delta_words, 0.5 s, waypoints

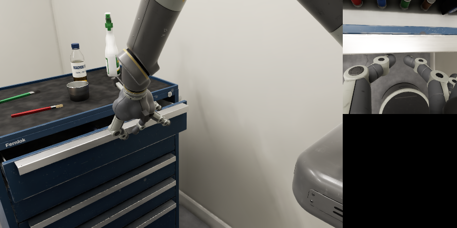R -130 411 779, -18 88 43, 80 -12 59, 15, tips 0 -20 176, 30 125 157, 0 18 178, -30 118 163. Camera 515, -1 41 91, 100 1 0

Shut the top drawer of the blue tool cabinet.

R left 39 up 2 away 43 tipaway 5 ccw 1 tipleft 4 open 1t500500501i500501500m500500500r500507494
